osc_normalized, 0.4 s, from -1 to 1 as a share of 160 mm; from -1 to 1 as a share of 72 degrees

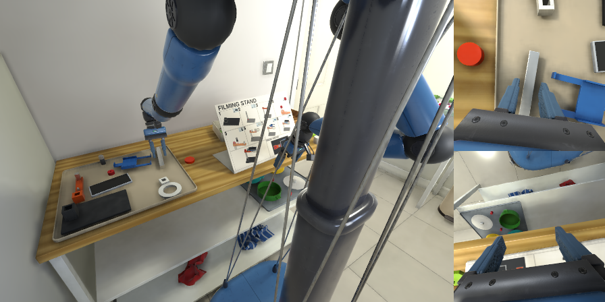R 227 -208 42, 35 0 -94, 0 100 0, 94. L 582 241 42, -40 7 -91, 16 99 0, 37. Base. Camera -307 397 538, 75 -44 -50, -51 -86 -1

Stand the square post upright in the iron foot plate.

[0.000, 0.000, 0.000, 0.000, 0.000, 0.000, -1.00, -0.009, 0.001, -0.052, 0.000, 0.000, 0.000, 0.20, 0.000, 0.000, 0.000]
